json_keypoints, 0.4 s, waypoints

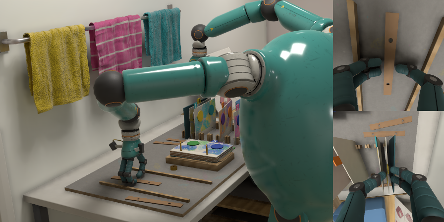R 590 -115 197, 8 4 -100, 93 35 9, 9, tips 0 -14 145, 12 12 146, -12 12 146. L 377 357 14, -1 0 -100, 42 -91 -1, 27, tips 0 22 129, 12 -21 130, -12 -21 131. Base. Camera -927 1153 655, 78 -57 -26, -60 -80 -7
{"right": {"points": [580.6, -119.2, 316.1, 576.6, -119.5, 195.3, 603.2, -109.6, 197.8], "thumb": [0.0, -13.6, 145.5], "index": [11.5, 12.0, 146.4], "middle": [-11.5, 12.0, 146.2]}, "left": {"points": [378.4, 356.7, 133.6, 386.9, 335.7, 13.5, 367.5, 378.0, 13.7], "thumb": [0.0, 22.3, 129.4], "index": [11.5, -21.3, 130.5], "middle": [-11.5, -21.4, 130.5]}, "base": [0.0, 0.0, 0.000]}

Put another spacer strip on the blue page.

{"right": {"points": [580.4, -119.5, 316.3, 576.3, -119.7, 195.5, 603.2, -109.7, 198.0], "thumb": [0.0, -13.9, 145.6], "index": [11.5, 12.4, 146.5], "middle": [-11.5, 12.4, 146.3]}, "left": {"points": [378.1, 356.6, 129.6, 386.7, 336.3, 9.5, 367.8, 377.4, 9.7], "thumb": [0.0, 19.7, 129.3], "index": [11.5, -18.9, 130.5], "middle": [-11.5, -19.0, 130.5]}, "base": [-0.1, -0.2, 0.000]}
